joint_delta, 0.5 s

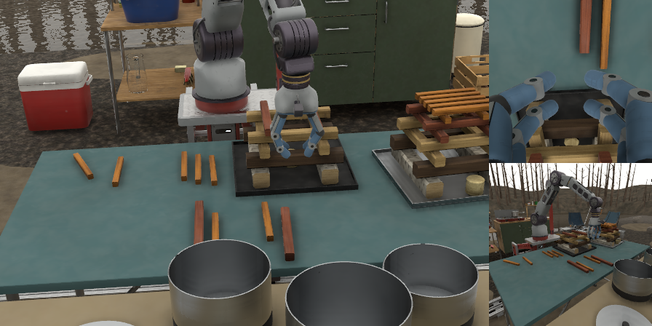R joints -16 33 92 0 56 108, 871 163 161, -1 0 -100, -3 -100 0, 30, tips 18 -23 146, 18 23 147, -18 23 146, -18 -23 147. Torso joints 357. Base. Camera 2272 8 820, -90 2 -44, 5 100 -4

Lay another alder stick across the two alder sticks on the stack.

R546648326499521463501t500500500i500501500m500500500r500500500 B500500500
